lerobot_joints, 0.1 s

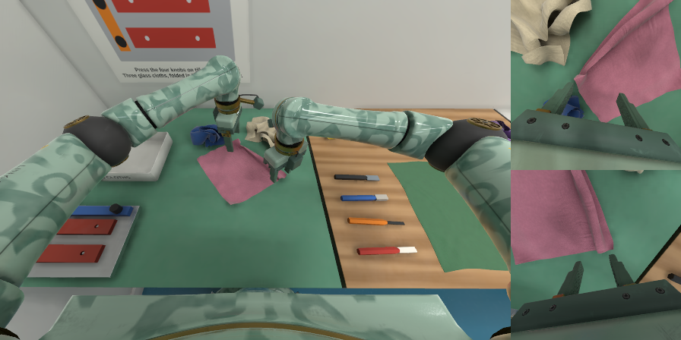R joints 86 27 -87 104 112 -109 76, 458 -79 857, -1 1 -100, 59 -81 -1, 48. L joints 84 13 -73 68 110 -118 -9, 587 74 878, 0 -1 -100, -98 18 0, 80. Torso joints 268. Base. Head 0 55. Camera 167 0 1291, 57 0 -82, 0 -100 0
{"right_j1.pos": 85.9, "right_j2.pos": 26.6, "right_j3.pos": -87.0, "right_j4.pos": 104.2, "right_j5.pos": 111.6, "right_j6.pos": -108.5, "right_j7.pos": 75.9, "right_grip.pos": 44, "left_j1.pos": 84.1, "left_j2.pos": 12.6, "left_j3.pos": -72.8, "left_j4.pos": 67.5, "left_j5.pos": 109.5, "left_j6.pos": -117.5, "left_j7.pos": -9.4, "left_grip.pos": 73, "t1.pos": 267.5, "forward.pos": 0.0, "left.pos": 0.0, "turn_left.pos": 0.0, "pan.pos": -0.1, "tilt.pos": 55.0}

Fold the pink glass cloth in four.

{"right_j1.pos": 85.9, "right_j2.pos": 26.6, "right_j3.pos": -87.0, "right_j4.pos": 104.3, "right_j5.pos": 111.6, "right_j6.pos": -108.5, "right_j7.pos": 76.0, "right_grip.pos": 44, "left_j1.pos": 84.1, "left_j2.pos": 12.6, "left_j3.pos": -72.8, "left_j4.pos": 67.6, "left_j5.pos": 109.6, "left_j6.pos": -117.5, "left_j7.pos": -9.3, "left_grip.pos": 73, "t1.pos": 267.5, "forward.pos": 14.9, "left.pos": 0.0, "turn_left.pos": 0.0, "pan.pos": -0.2, "tilt.pos": 55.1}
